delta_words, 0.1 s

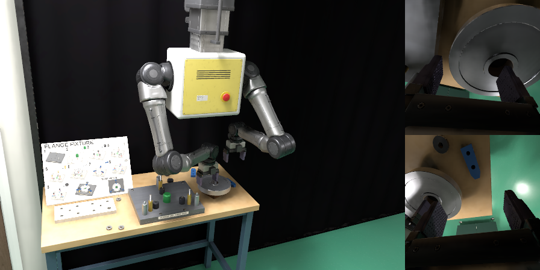R 229 783 1676, 0 100 0, 92 0 40, 94. L 84 863 1552, 0 100 0, 83 0 55, 89. Base. Camera 945, 2 37 93, 100 -7 0

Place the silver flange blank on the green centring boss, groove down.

R right 0 L left 1 down 8 away 1 B500500500
